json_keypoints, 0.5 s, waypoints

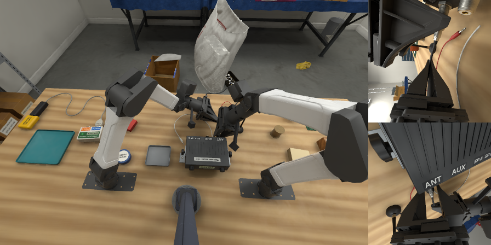R 252 -124 55, 12 42 -90, 0 91 42, 28. L 331 -123 54, -16 -94 -29, -3 29 -96, 4. Camera -88 4 634, 57 3 -82, 5 -100 0
{"right": {"points": [237.9, -174.2, 162.7, 252.0, -145.5, 44.6, 252.2, -101.9, 65.0]}, "left": {"points": [350.1, -9.6, 88.7, 330.3, -119.4, 42.8, 331.0, -126.5, 65.9]}}

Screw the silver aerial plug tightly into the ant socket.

{"right": {"points": [237.0, -168.8, 165.6, 250.8, -139.9, 48.7, 251.0, -108.9, 61.2]}, "left": {"points": [350.2, -9.5, 88.7, 330.5, -119.6, 44.0, 331.1, -126.0, 64.8]}}
